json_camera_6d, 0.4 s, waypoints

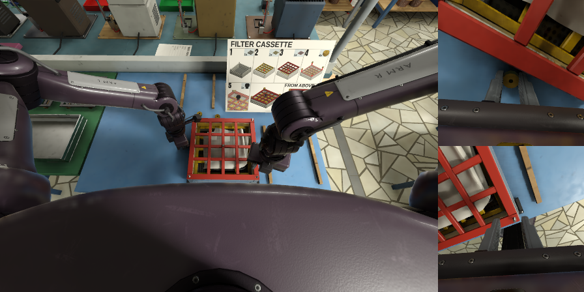R 141 72 560, 0 42 91, 95 29 -13, 33. L -157 -8 725, 0 42 91, 38 84 -39, 23. Base. Camera 669, 0 -42 -91
{"right": {"position": [0.141, 0.072, 0.560], "rotation": [0.318, -0.859, 0.401, 0.948, 0.289, -0.133], "gripper": 0.033}, "left": {"position": [-0.157, -0.008, 0.725], "rotation": [0.925, -0.345, 0.159, 0.379, 0.840, -0.389], "gripper": 0.023}, "base": [0.000, 0.000, 0.000]}

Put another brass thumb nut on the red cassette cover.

{"right": {"position": [0.141, 0.072, 0.560], "rotation": [0.318, -0.859, 0.401, 0.948, 0.289, -0.133], "gripper": 0.033}, "left": {"position": [-0.157, -0.020, 0.698], "rotation": [0.925, -0.345, 0.159, 0.379, 0.840, -0.388], "gripper": 0.000}, "base": [0.000, 0.000, 0.000]}
